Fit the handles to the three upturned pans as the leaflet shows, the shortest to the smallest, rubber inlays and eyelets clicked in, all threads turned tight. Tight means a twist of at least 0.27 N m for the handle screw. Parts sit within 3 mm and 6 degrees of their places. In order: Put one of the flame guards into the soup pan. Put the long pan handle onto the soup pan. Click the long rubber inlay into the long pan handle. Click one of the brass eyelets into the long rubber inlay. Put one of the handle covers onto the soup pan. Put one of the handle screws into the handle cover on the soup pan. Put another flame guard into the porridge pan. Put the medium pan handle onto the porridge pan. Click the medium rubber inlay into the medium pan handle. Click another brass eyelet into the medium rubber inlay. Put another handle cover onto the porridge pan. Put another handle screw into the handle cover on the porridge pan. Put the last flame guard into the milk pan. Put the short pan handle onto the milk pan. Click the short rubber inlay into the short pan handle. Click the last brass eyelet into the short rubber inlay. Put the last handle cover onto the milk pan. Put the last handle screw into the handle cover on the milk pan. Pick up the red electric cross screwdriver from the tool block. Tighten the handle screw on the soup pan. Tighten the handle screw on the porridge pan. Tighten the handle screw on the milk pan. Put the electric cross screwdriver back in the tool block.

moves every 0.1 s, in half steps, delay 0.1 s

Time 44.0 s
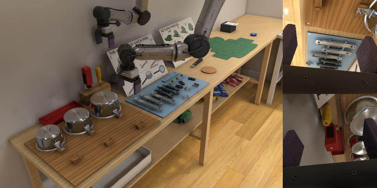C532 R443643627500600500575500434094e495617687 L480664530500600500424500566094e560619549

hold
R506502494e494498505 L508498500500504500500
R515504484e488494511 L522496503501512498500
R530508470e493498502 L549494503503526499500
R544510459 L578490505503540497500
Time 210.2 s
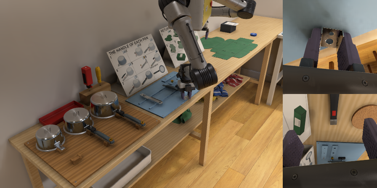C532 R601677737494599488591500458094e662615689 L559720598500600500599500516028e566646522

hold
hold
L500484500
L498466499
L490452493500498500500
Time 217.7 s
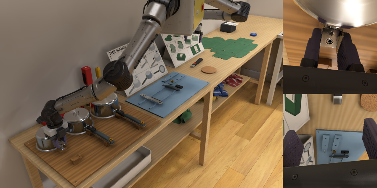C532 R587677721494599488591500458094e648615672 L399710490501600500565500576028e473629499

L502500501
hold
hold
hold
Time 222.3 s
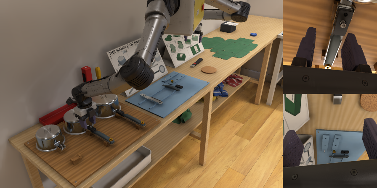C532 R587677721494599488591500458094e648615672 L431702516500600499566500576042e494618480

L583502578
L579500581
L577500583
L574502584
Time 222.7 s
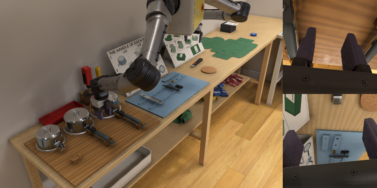C532 R587677721494599488591500458094e648615672 L449701532500600499565500576042e500620479

L572502585
L569500587
L569500588
L566500590
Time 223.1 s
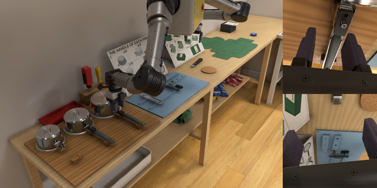C532 R587677721494599488591500458094e648615672 L464702550500600500565500576042e505630485

L564500591
L561500592
L561500594
L560502596
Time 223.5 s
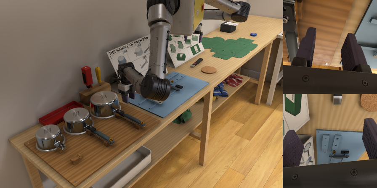C532 R587677721494599488591500458094e648615672 L478702569500600500565500576042e511644496

L558502596
L558506596
L555512593
L547522577
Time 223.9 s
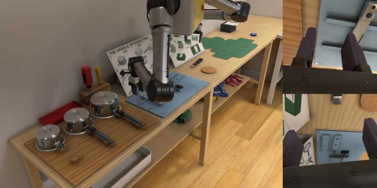C532 R587677721494599488591500458094e648615672 L490702590500600500565500576042e517657513

L535528557
L520530529
L507526511
L500516500
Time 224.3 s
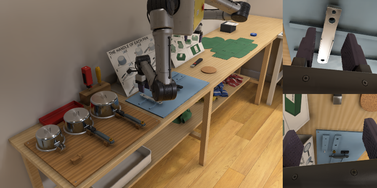C532 R587677721494599488591500458094e648615672 L498708602500600500565500576042e521663524

hold
hold
hold
L512506489
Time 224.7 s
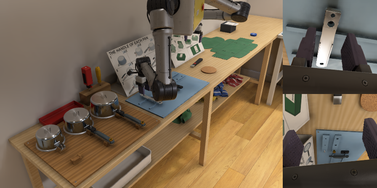C532 R587677721494599488591500458094e648615672 L498710602501600500566500576042e522663525

L526512479
L540520464
L546524460
L538528466
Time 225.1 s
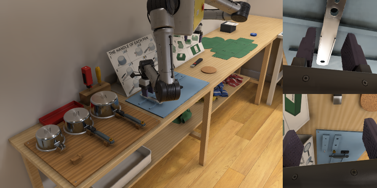C532 R587677721494599488591500458094e648615672 L505713596501600500566500576042e527660518

L526528479
L511522491
L503516497
hold
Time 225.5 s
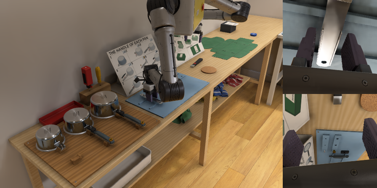C532 R587677721494599488591500458094e648615672 L508718593500600500565500576042e529658515

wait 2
L500500500500500500460
L500502500500500500460
L500502500500500500460
hold
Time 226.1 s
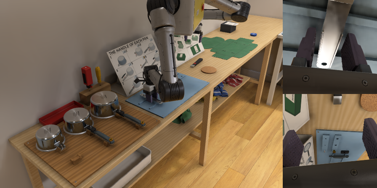C532 R587677721494599488591500458094e648615672 L508719593500600500565500576042e529658515

L500500500500500500461
hold
hold
hold
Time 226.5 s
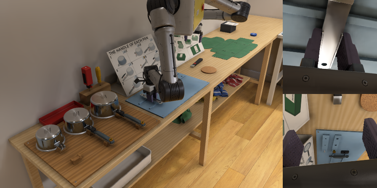C532 R587677721494599488591500458094e648615672 L508719593500600500565500576028e529658515

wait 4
L500482500
L499464497
L493452489
L483450474
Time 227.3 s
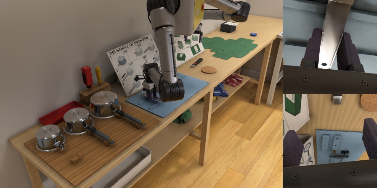C532 R587677721494599488591500458094e648615672 L508714593501600500565500576028e529658515

L467456446
L453468421
L446480404
L444486403
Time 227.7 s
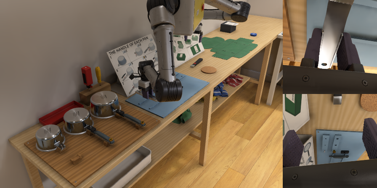C532 R587677721494599487591500458094e648615672 L499705577501600500565500576028e523648500

L444490405
L444492405
L442494404
L439494406
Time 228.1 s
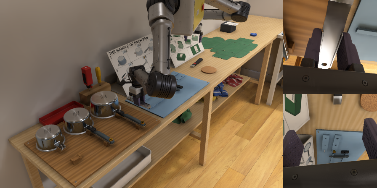C532 R587677721494599487591500458094e648615672 L489704560501600500566500576028e516636488

L436494409
L436492409
L434492410
L431492412
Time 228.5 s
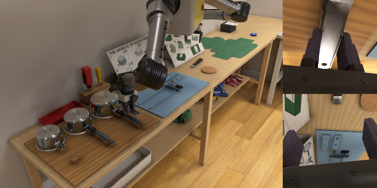C532 R587677721494599487591500458094e648615672 L476703540501600500566500576028e506618477

L428494415
L427492417
L427492417
L425492418
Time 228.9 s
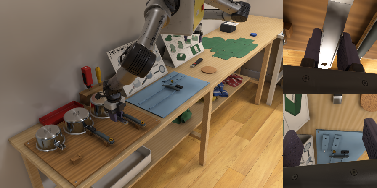C532 R587677721494599487591500458094e648615672 L459701520501600500566499576028e493598473

L420492421
L419492423
L419494423
L419494424
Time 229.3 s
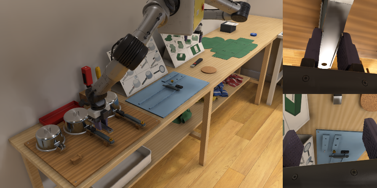C532 R587677721494599488591500458094e648615672 L442700503501600500566499576028e488594473

L416494428499502502500
L416494428
L416498428
L417506430
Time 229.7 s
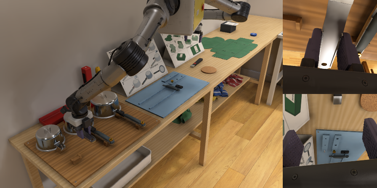C532 R587677721494599488591500458094e648615672 L424699488500600500566500575028e488603476

L432518443
L448528459
L474538477
L492542493
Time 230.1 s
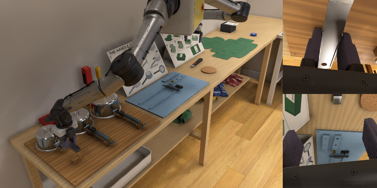C532 R587677721494599488591500458094e648615672 L413703479500600501566499575028e484614482

L500534500
L500520500
L501508498
hold
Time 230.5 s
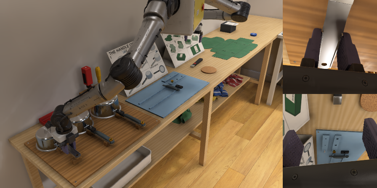C532 R587677721494599488591500458094e648615672 L413709478500600500566500575028e482621486

L500500500
hold
hold
L500500500
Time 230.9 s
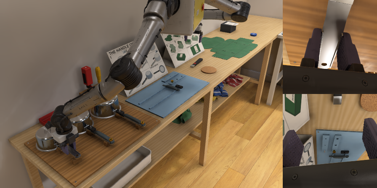C532 R587677721494599488591500458094e648615672 L413710478500600500566500575028e482621487

L500504500
L498504499
L498504499
L500506500
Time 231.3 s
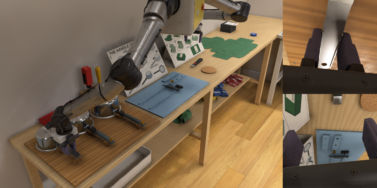C532 R587677721494599488591500458094e648615672 L412710478500600500566500575028e482622487

L502510501
L500498500500500500500
L502498501
hold
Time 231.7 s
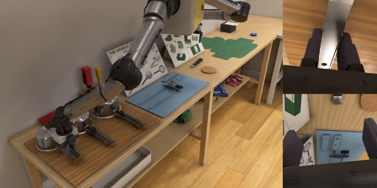C532 R587677721494599488591500458094e648615672 L412710479499600501566500575028e482622487

hold
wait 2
L501498498499500497500
L501496498
L501494498
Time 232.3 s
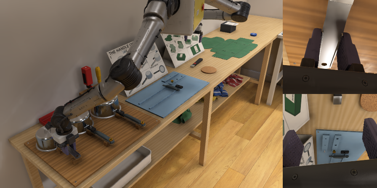C532 R587677721494599488591500458094e648615672 L413710478500600500566500575028e482622487

hold
hold
L500500500
L500502500
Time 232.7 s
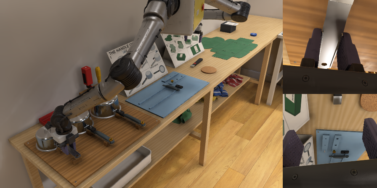C532 R587677721494599488591500458094e648615672 L413710478501600500566500575028e482621487

L500504500
L500504500
L498506499
L498508499
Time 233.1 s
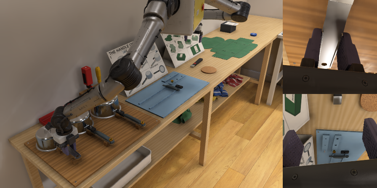C532 R587677721494599488591500458094e648615672 L413711478501600500566500575028e482622487

L499510502
L500510500
L500512500
L500510500
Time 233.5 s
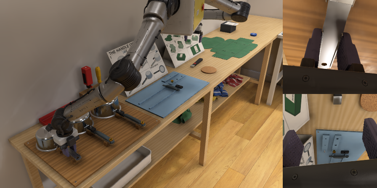C532 R587677721494599488591500458094e648615672 L413714478501600500566500575028e481624489

L500506500
L500498500
hold
hold
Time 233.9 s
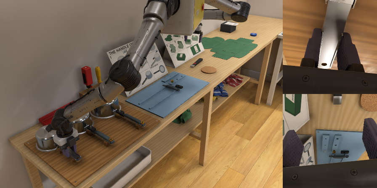C532 R587677721494599488591500458094e648615672 L413714478501600500566500575028e481624489

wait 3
L500498500500498500500
L500496500
hold
hold
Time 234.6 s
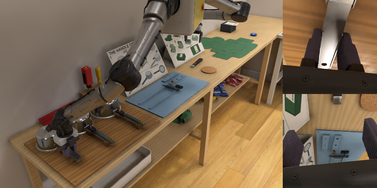C532 R587677721494599488591500458094e648615672 L413713478501600500566500575028e481624489

hold
L500502500
hold
L500504500
L500504500
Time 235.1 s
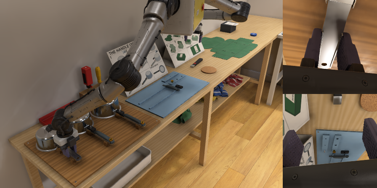C532 R587677721494599488591500458094e648615672 L413714478501600500566500575028e481624489

L500506500
hold
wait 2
L500500500500500500510
L500500500500500500509
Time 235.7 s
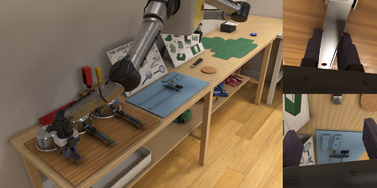C532 R587677721494599488591500458094e648615672 L413715478501600500566500576028e481625490

hold
hold
L500498500
L500484500
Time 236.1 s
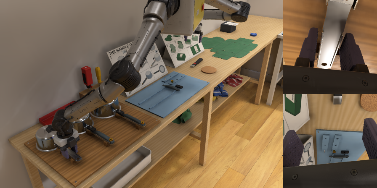C532 R587677721494599488591500458094e648615672 L413715478501600500566500576037e481625490

L501468503
L513452512499498502500
L530448530
L553458552
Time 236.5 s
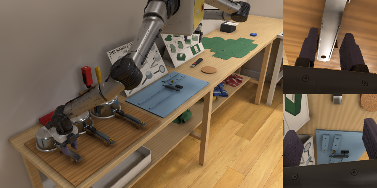C532 R586677721494599488591500458094e648615672 L414709480500600500565500576037e483620485

L568472571
L576486580503500499500
L577494583
L578498581
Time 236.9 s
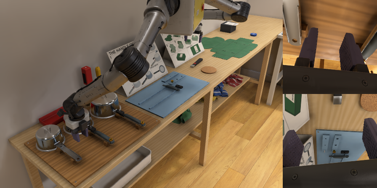C532 R587677721494599488591500458094e648615672 L426702493500600499565501576037e489606476

L578498581
L576500580
L576500580501498498500
L578500581
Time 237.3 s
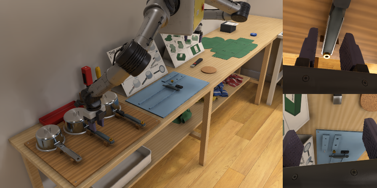C532 R587677721494599488591500458094e648615672 L444701512500600500565500576037e492600474

L576498580
L576498580
L576500580
L576500580
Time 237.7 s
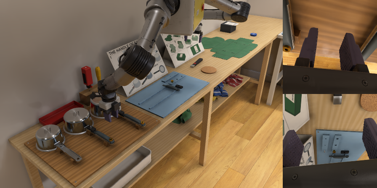C532 R586677721494599488591500458094e648615672 L460701529500600500564500577037e497607474

L574500579
L574498579500498500500
L576498580
L576500580
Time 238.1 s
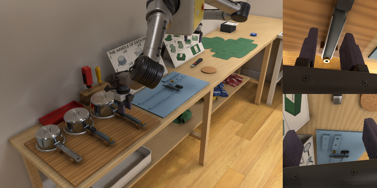C532 R586677721494599488591500458094e648615672 L474701543500600500564500577037e504617477

L576500578
L574498579
L574498579
L576500580
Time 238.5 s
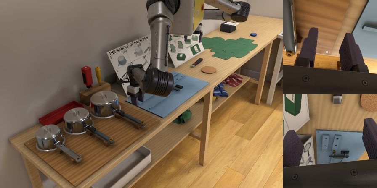C532 R587677721494599488591500458094e648615672 L490700560500600500564500577037e514633485

L576500578
L576498580500498500500
L576498580
L576498580
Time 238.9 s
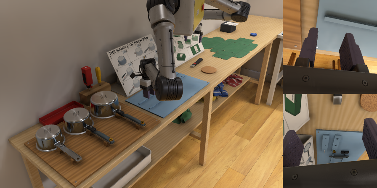C532 R587677721494599488591500458094e648615672 L508700579500600500563500578037e529650502

L576498578
L574500578
L574500579
L576500580
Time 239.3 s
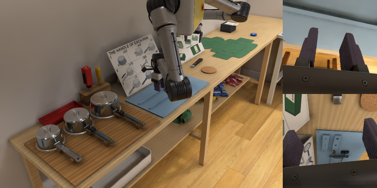C532 R587677721494599488591500458094e648615672 L522700594500600499563500578037e538656514

L576500580502498501500
L576504578
L573510575
L560520563
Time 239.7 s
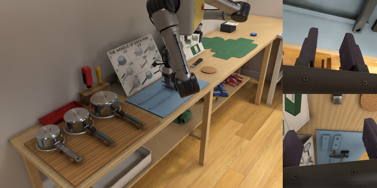C532 R587677721494599488591500458094e648615672 L540701613499600500562500578037e552660534

L542528547e514506542
L522530524
L506526506
L501514498
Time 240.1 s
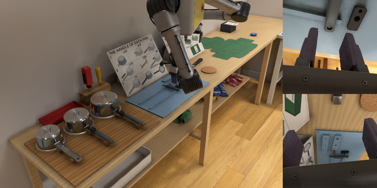C532 R587677721494599488591500458094e648615672 L547705621499600500562500578037e554661540

hold
hold
L489508507
L478518516
